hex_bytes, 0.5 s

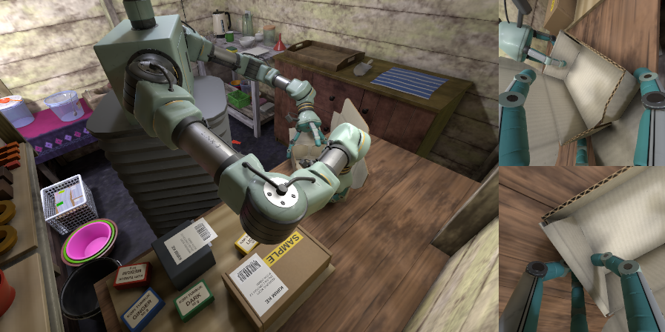R 204 580 466, -1 99 15, 84 -7 54, 15, tips 0 -15 143, 21 11 146, -6 -5 144. L 192 553 656, 4 53 -85, -88 42 22, 142, tips 0 89 143, 71 -41 146, -79 -45 142. Base. Camera 1435, -4 68 73, 100 6 0

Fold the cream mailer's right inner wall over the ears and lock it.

7E77F77E4683A957ECEC48008008007FB7DA7E280F83280B8008008008008008000448007B881F78884383586D83F82D800800800
